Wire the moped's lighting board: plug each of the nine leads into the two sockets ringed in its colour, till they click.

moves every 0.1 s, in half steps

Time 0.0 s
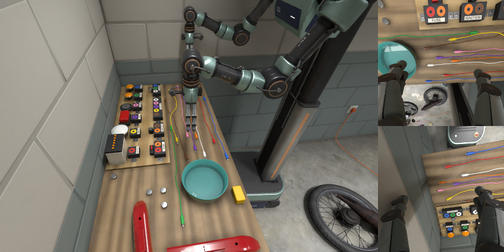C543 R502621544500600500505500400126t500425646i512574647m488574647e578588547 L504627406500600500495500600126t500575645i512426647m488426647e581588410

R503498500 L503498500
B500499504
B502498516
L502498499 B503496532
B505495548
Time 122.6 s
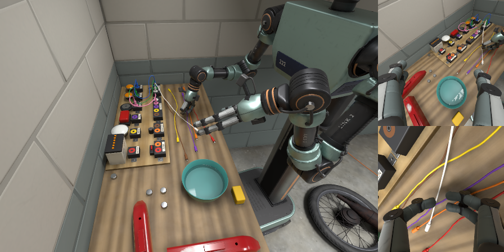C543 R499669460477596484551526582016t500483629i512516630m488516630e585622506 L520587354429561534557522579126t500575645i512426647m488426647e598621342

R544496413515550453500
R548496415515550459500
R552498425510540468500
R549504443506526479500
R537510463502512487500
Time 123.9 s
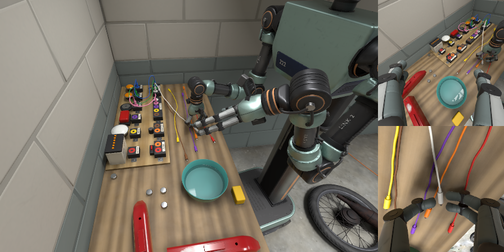C543 R513671439503600496581500559016t500483629i512516630m488516630e585630465 L520587354429561535557522579126t500575645i512426647m488426647e598621342

R501498504
hold
R501498502
hold
hold
R502508499495500504500
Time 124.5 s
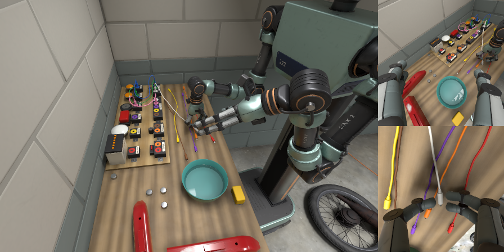C543 R512671439503600496581500559016t500483629i512516630m488516630e585630466 L520587354429561535557522579126t500575645i512426647m488426647e598621342

R502520496492498506500
R503526497494498508500
R503526497495500507500
R502522499
R500516500498500501500
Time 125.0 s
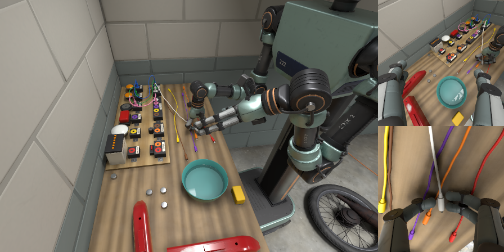C543 R513677439498600492580506559016t500483629i512516630m488516630e589630468 L520587354429561535557522579126t500575645i512426647m488426647e598621342

R500510500
R503502500
hold
Rt500503500i500496500m500496500
Rt500504500m500495500
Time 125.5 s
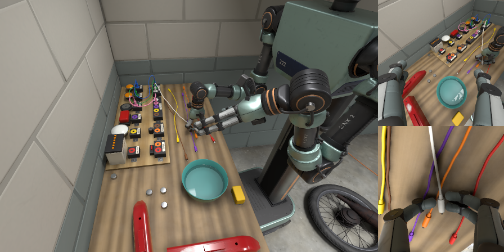C543 R512678438498600491580507559013t500484629i512514630m488514630e589630468 L520587354429561535557522579126t500575645i512426647m488426647e598621342

Ri500496500
Rt500504500i500496500m500495500
Ri500496500m500495500
Rt500498500i500495500m500501500
Rt500504498i500496498m500496498
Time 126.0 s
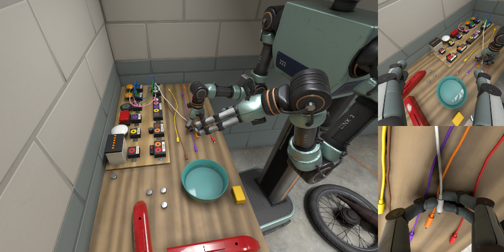C543 R513678438498600491580507559007t500486629i512510631m488511631e589630468 L520587354429561535557522579126t500575645i512426647m488426647e598621342

Rt500510495i500492496m500492495
Rt500514492i500490494m500488493
Rt500514492
Rm500489494
hold
